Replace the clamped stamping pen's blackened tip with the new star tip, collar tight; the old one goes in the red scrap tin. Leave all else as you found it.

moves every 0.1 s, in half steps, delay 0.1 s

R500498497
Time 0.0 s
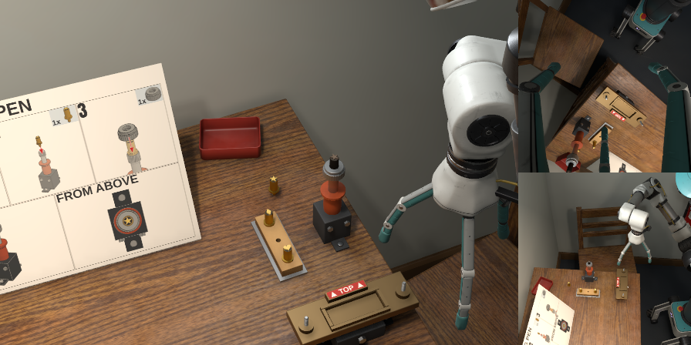C548 R560742428500600500414500449175t500404700i583548700m417548700e644696437

B504503500
B513512500
B525523500
B534531500
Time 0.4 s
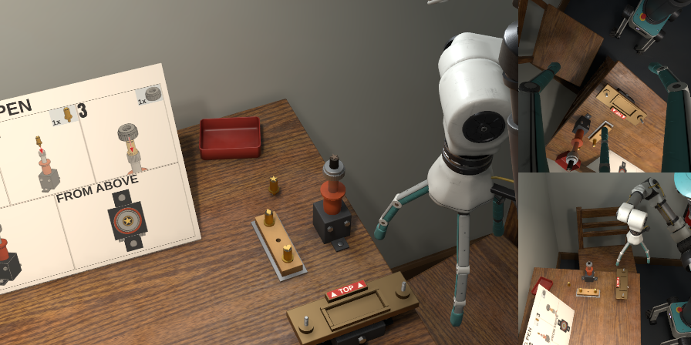C548 R552742431499600500414499449175t500404700i583548700m417548700e637696439

B536533500
B532530500
B524521501
B512509501
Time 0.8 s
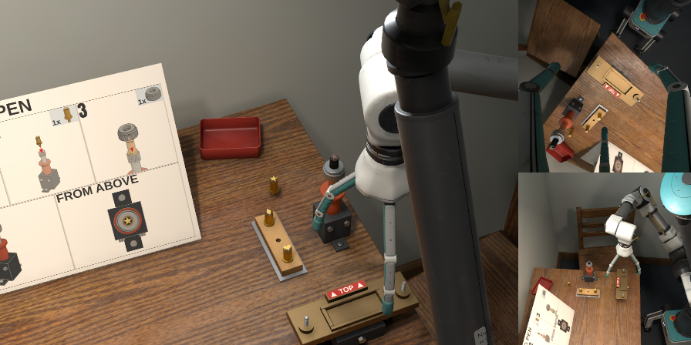C548 R533742434501600500414501449175t500404700i583548700m417548700e618695445

hold
hold
hold
hold
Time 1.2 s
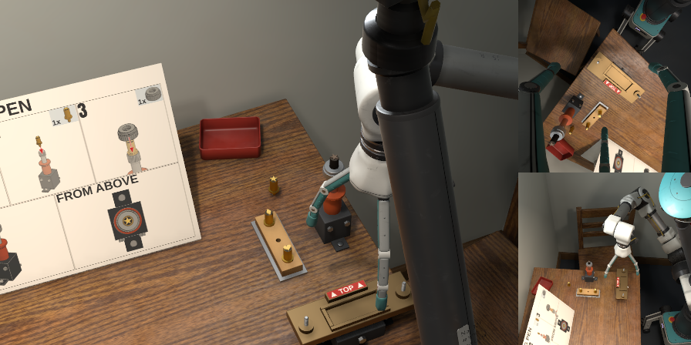C548 R535742436500600500414500449175t500404700i583548700m417548700e620696445

hold
hold
hold
hold
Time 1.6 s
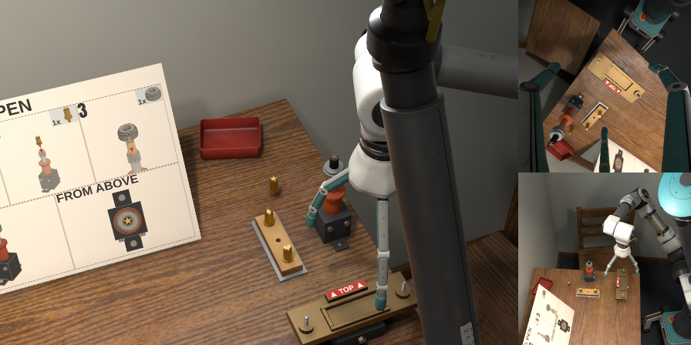C548 R534742435500600500414500449175t500404700i583548700m417548700e618696445

hold
R496484509500508500500t500501500i499499500m501499500
R493470524500516500500t500507500i494497500m506497500
R486452541500526500500t500512500i490494500m510494500
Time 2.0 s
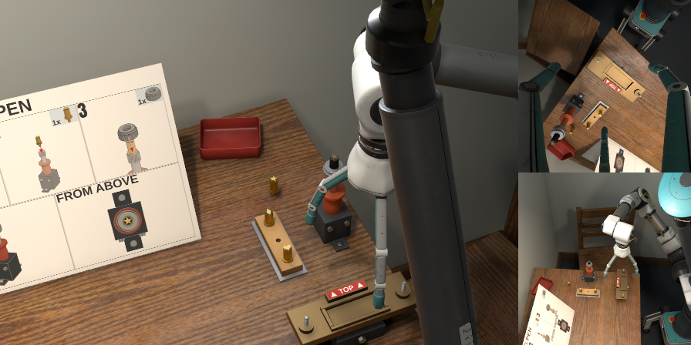C548 R534740437500600500412500452174t500406700i581547700m419547700e618695445

R484442555500534500500t500511500i490495500m510495500
R479430568501538498500t500511500i491495500m509495500
R475426580501538498500t500511500i491495500m509495500
R474428589503538500500t500511500i491494500m509494500
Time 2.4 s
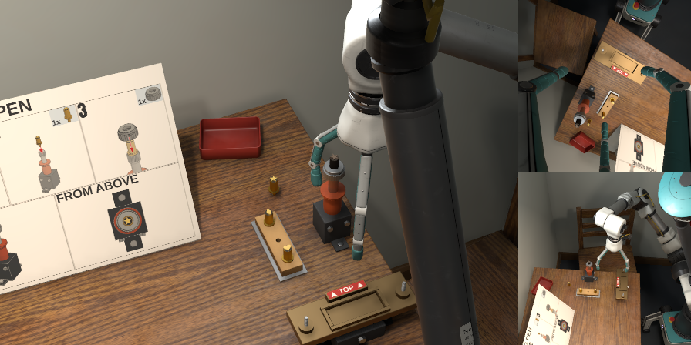C548 R530729449500600499404500472143t500423700i568539700m432539700e612691444

R473436594502538501500t500511500i491494500m509494500
R473452594502540501500t500511500i491494500m509494500
R474470589503538500500t500511500i490495500m510495500
R477490574503534500500t500511500i490495500m510495500e454496502
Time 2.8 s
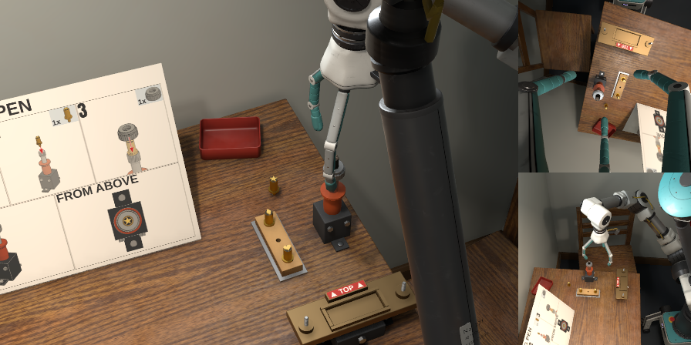C548 R525720468500600499400500498111t500439700i554531700m446531700e601688443

R483502556503526500500t500511500i490495500m510495500e466500503
R490504532503516500500t500511500i490494500m510494500
Rt500512500i490494500m510494500
Rt500512500i490494500m510494500
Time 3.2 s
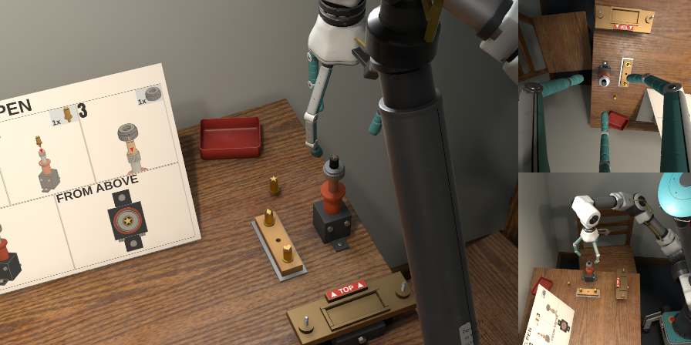C548 R523721474501600499400501508085t500452700i543525700m457525700e597688443

Rt500512500i490494500m510494500
Rt500512500i490494500m510494500
Rt500505500i490494500m510494500
R500498497t500505500i495497500m505497500
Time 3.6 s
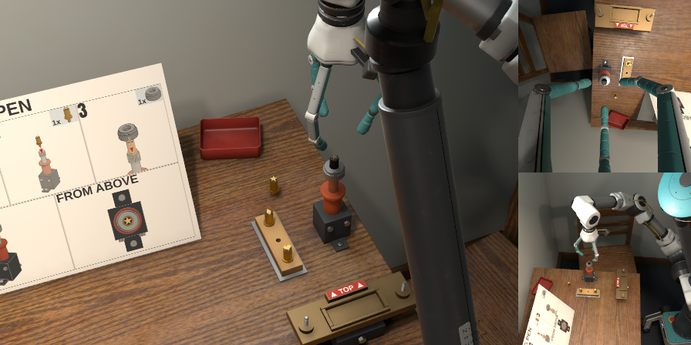C548 R523721474501600500400501508056t500467700i530517700m470518700e597687443

R498496496t500503499i498499499m502499499
R497496493t500513497i488493496m512493496
Rt500501500i499499500m501499500
hold
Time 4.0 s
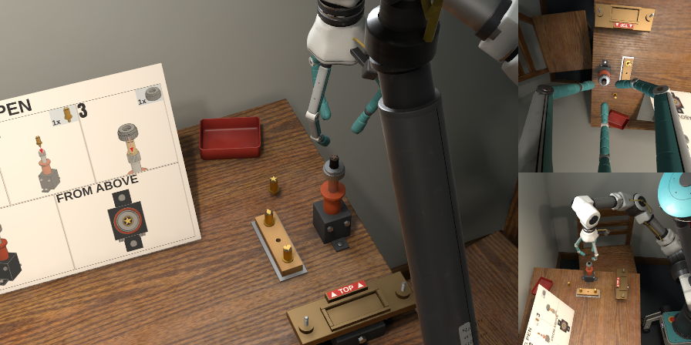C548 R523720474500600500400500508037t500475698i521512698m478512698e597687443

Rm495503502
hold
Rt500499500
R500504497
R500518500500502500500
R500538503500504500500
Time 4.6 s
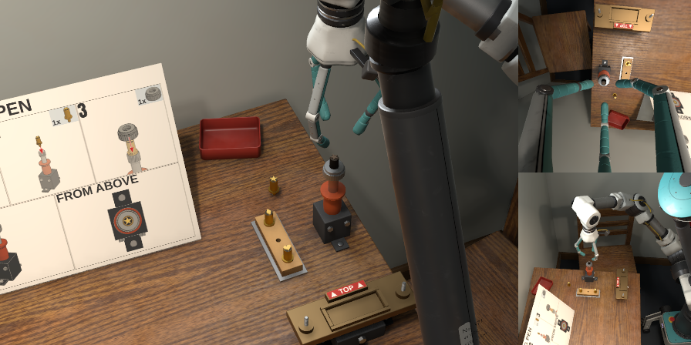C548 R523721474500600500400500508049t500469700i527515700m474515700e598688443

R500560503
R500574503500504500500
R500580500500506500500
R500574500
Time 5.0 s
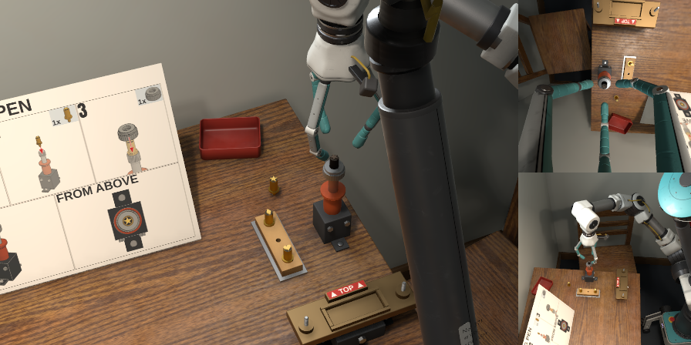C548 R523734475501600500401501511049t500469700i527515700m474515700e602693446

R500560497500506500500
R500546497
R500530497502504501500
R500520497
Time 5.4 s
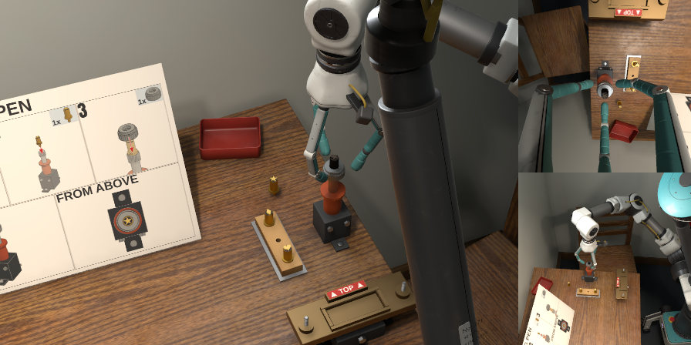C548 R523743475500600500401500514049t500469700i527515700m474515700e605696449

R500508497500502500500
R500502497
hold
hold
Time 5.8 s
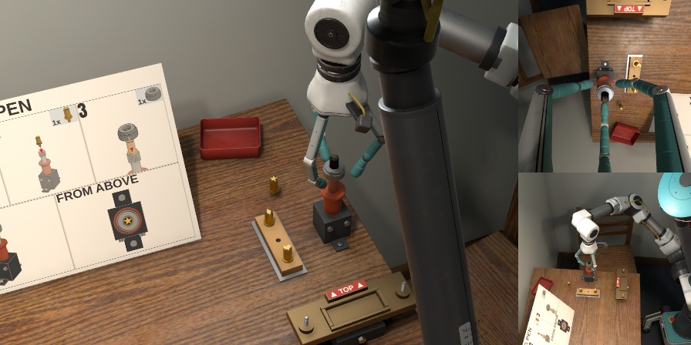C548 R524745475500600500401500515049t500469700i527515700m474515700e605697449

hold
Rt500505500i495498500m504498500
hold
Rt500505500i495498500m504498500
Rt500505500i496497500m504497500
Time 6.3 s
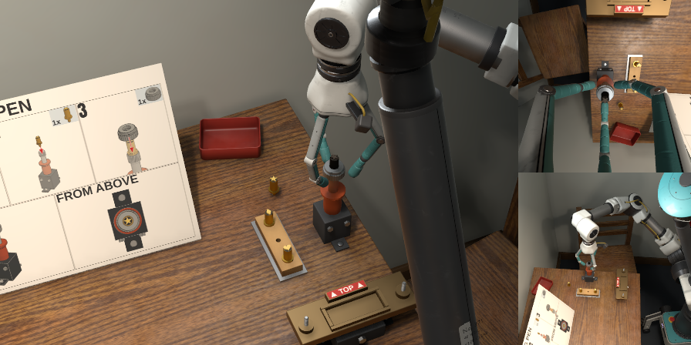C548 R524745475500600500401500515039t500474700i522513700m477513699e605697449

Rt500505500i496497500m504497500
Rt500505500i496497500m504498500
Rt500505500i495497500m501500500
Rt500502499i497498499m503499499
Rt500507497i490494496m511494496
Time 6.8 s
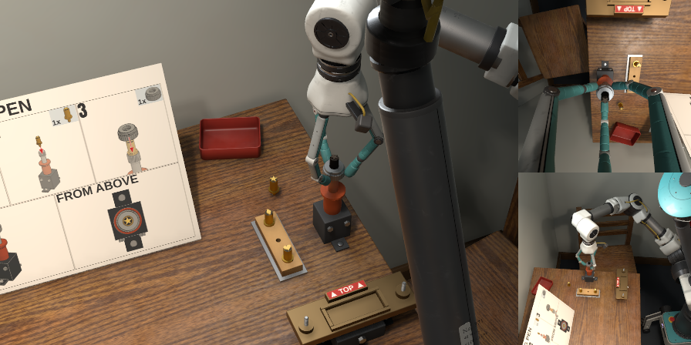C548 R524745475500600500401500515029t500480699i518510699m481510699e605697449

Rt500511496i485492494m516490494
Rm515491495
hold
Rm515492495
Rt500511497i485492495m516492495
hold
R500496497500498500500i484492495
Rm517492495
Rt500512496i483492494
R498496496500496500500
R498496496500492500500i482491494m518491494
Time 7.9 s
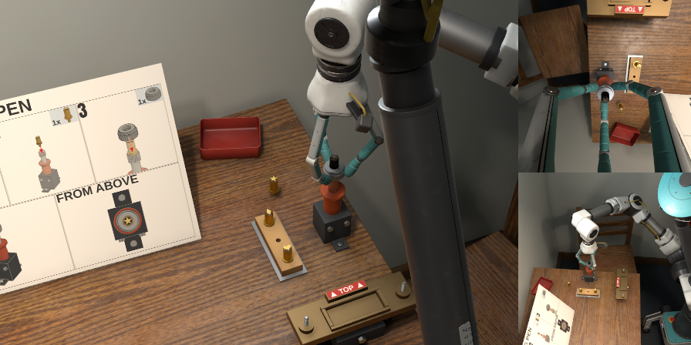C548 R524745475500600500401500514029t500481699i518510699m481510699e605697449

R498496496502484501500m519491494
R498496496502476501500t500513496i482490493
R500496497500468500500m520491493
R500498497500460500500
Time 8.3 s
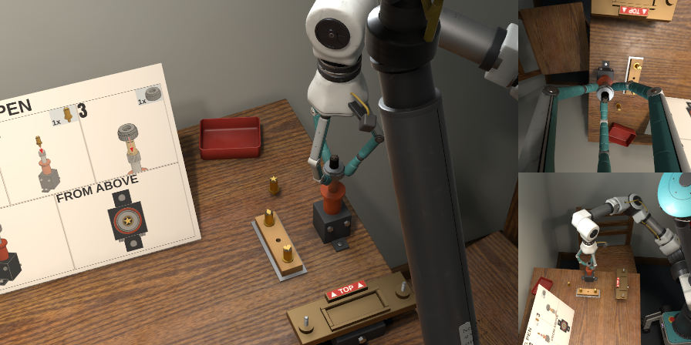C548 R524745475500600500400500500028t500481698i517512699m480509699e605698450

R500498497500454500500t500514496i481487493m523492493e498504503
R500496497500450500500i482485493
R498496496500440500500i484483493m524495493
R498496496500428500500i485481493m525497493
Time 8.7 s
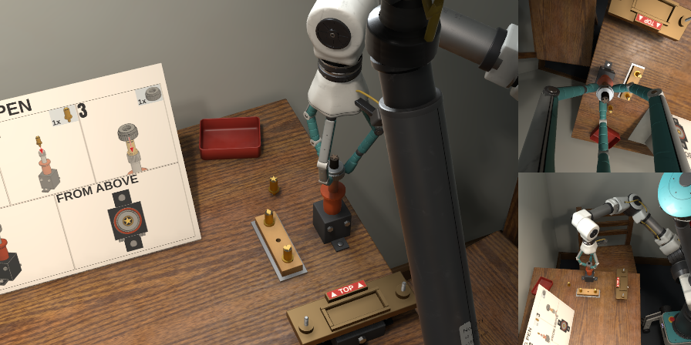C548 R524745475500600500403500476028t500481698i514514699m479506699e605698450

R498496496500410500500i487479493m526500493
R498496496500392500500i489478493m526501493
R498496496500376500500i489477493m527502493
R499498494500370500500
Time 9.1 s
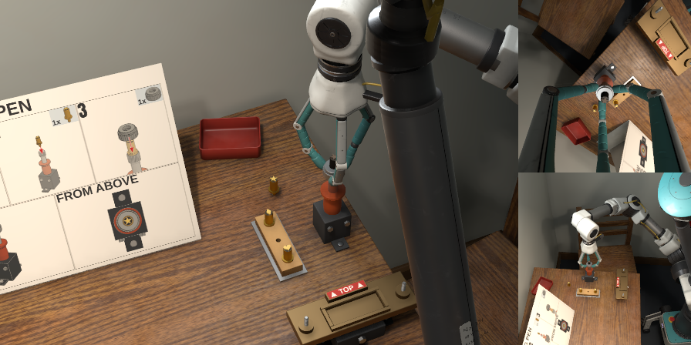C548 R523745475500600500431500428027t500480699i518511699m483510699e604701452

R503496492501368498500i482484492m519494493e495518511
R505498493501368498500i480487492m514490494e499516509
R503498495500368500500e496516509
R505498496500368500500i479486491m514490494
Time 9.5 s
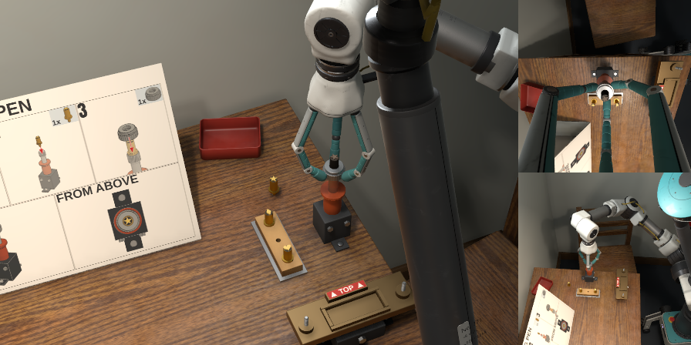C548 R523744475500600500503500400028t500480699i519509699m486512699e604704453

R502498497500368500500e500506503
R502498497500368500500
R502496497501370498500i482485492m516490493e498506503
R502498497500370500500e499502502
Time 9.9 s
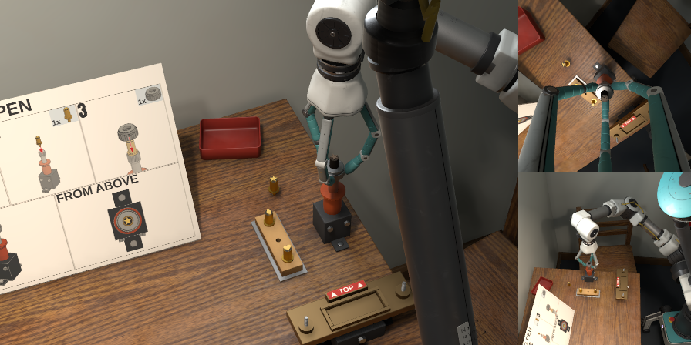C548 R523744475500600500574500432028t500479699i518510699m485511699e604705454

R501496498500368500500e501498498
R501496498502368501500m515490494
R500498497502368501500e497508505
R500498497500370500500e498498499
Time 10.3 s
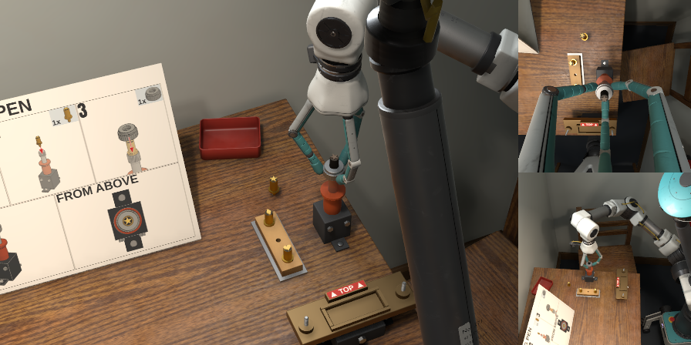C548 R523744475500600500600500505028t500479699i518510699m484511699e604705454

R500496497500388500500
R500496497500430500500t500516495m514489494
hold
hold
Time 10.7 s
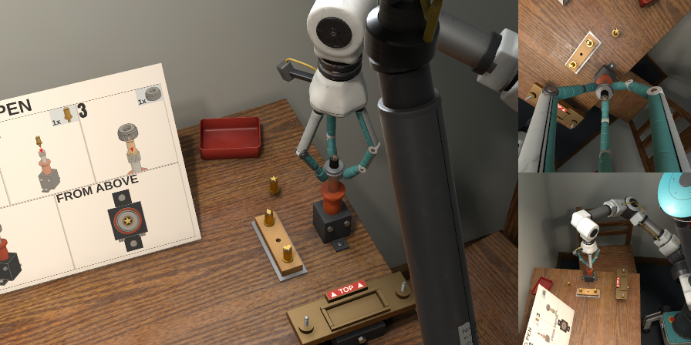C548 R524744475500600499580501560028t500479699i518509699m484510699e604704453

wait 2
Rt500509497i490491496m508494497
Rt500501500i499499500m501499500
R498498496501502498500t500499500i501500500m499500500
R498498496501504498500t500499500i501501500m499501500
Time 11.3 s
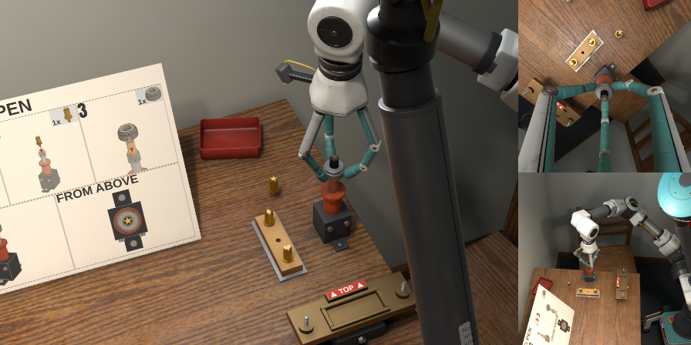C548 R524744475500600500580500560031t500477699i520511700m483511699e604704453

R498498496500514500500t500498500i501500500m498501500
R500498497500530500500t500497500i502501500m498501500
R500496497500562500500t500494500i506503500m493503500
R500496497500594500500i505504500e503492495
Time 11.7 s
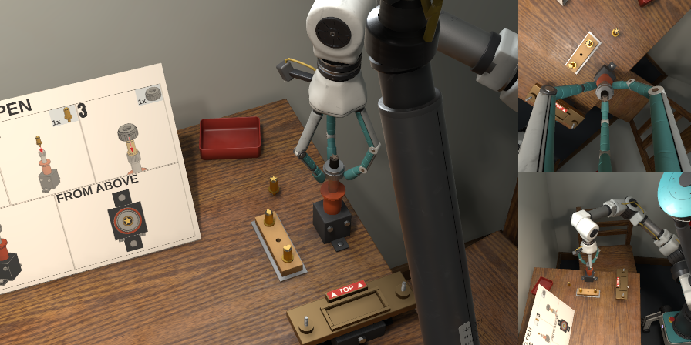C548 R523744475500600499592500539041t500473699i524513700m478513699e604704453

R498496496500614500500
R500498497500622500500t500499500m498501500
R498498496500626500500t500499500e501484491
R500498497501626498500
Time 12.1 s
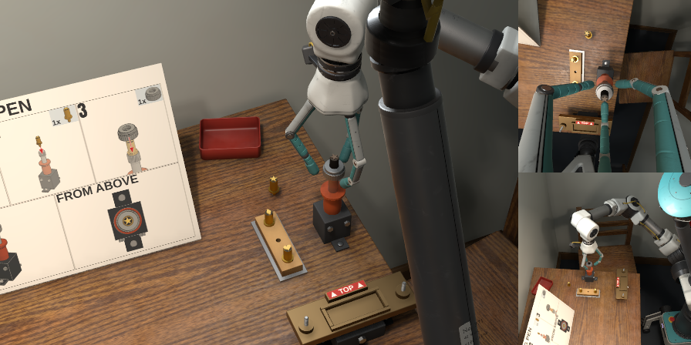C548 R523745475500600499594500467046t500470699i526515700m475515699e605701452

R500496497501626498500
R500496497500626500500
R500498497500626500500e502484490
R500498497500626500500
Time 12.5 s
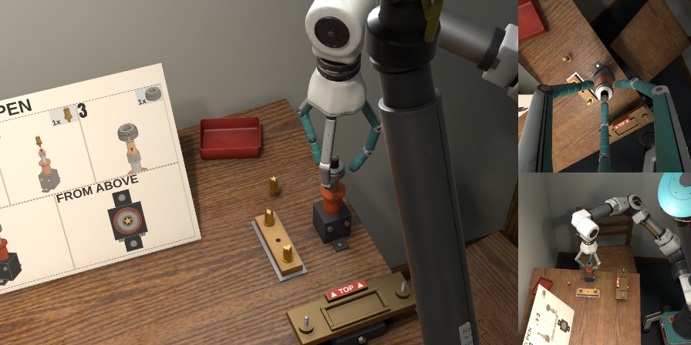C548 R523744475500600499554500416047t500470699i526515700m475515699e605698449

R498496496501626498500
R500496497501626498500
R500498497500626500500e501484488
R500496497502626501500
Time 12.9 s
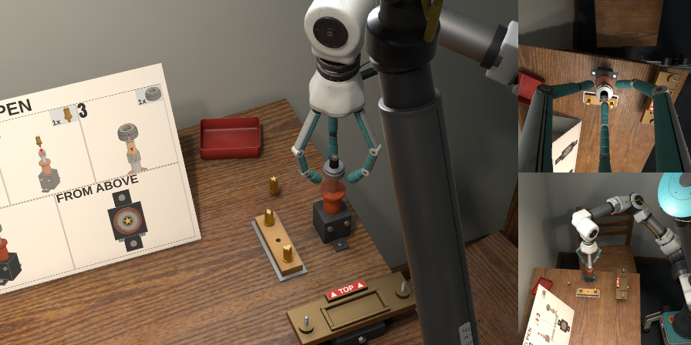C548 R523744475500600500471500404047t500470699i526515700m475515699e605694447

R498496496500626500500e499492494
R498496496500626500500
R500498497500626500500
R500498497500626500500e498498499
